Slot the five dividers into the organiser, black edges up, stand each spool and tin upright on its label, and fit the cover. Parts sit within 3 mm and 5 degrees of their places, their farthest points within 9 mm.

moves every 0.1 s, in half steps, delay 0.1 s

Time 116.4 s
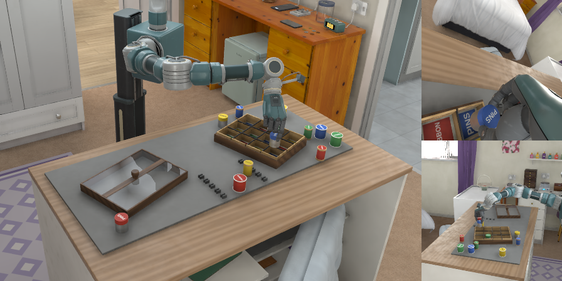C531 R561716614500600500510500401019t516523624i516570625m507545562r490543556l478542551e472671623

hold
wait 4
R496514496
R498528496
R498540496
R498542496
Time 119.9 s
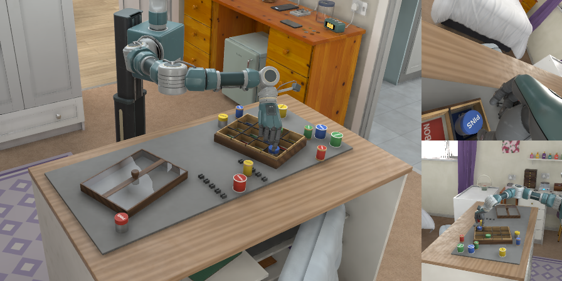C531 R554721608500600501510501401027t515517624i515576626m507543574r490540566l479539560e464674619

R435500441
R439502445
R447504453
R459506465
R469508473498500500500
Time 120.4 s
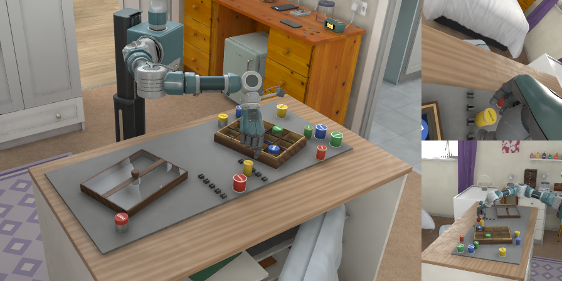C531 R539721594500600500510500401027t515517624i515576626m507543574r490540566l479539560e450675614

R482506484
hold
hold
hold
hold
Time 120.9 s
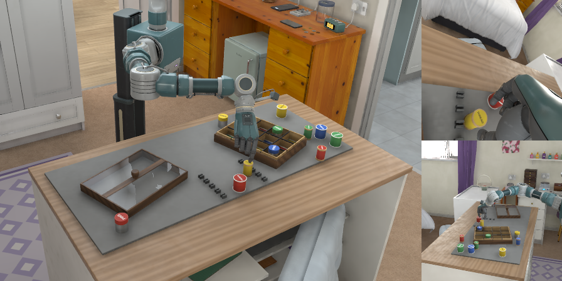C531 R536721591499600499510499401027t515517624i515576626m507543574r490540566l479539560e448675613

R500522496502500498500t500501500i500499500
R502540496t501506499i501494499m500500499l500500499
R500546496t500502500i500498500m499500500l501500500
R498538498t500505499i500495499m500500499l501500500
R498524500t500499500i500502500m500500501
